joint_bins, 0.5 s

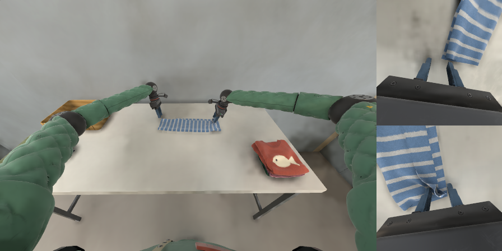R joints 85 42 -102 90 88 -60 -40, 879 -199 829, 14 21 -97, 99 -4 13, 39. L joints 73 33 -79 67 93 -91 -58, 923 220 827, -24 -20 -95, -97 4 24, 39. Torso joints 667. Base. Head 0 42. Camera 150 0 1431, 73 0 -68, 0 -100 0

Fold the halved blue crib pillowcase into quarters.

136 120 134 110 156 101 97 111 133 136 134 146 119 139 150 111 128 128 128 128 128 128
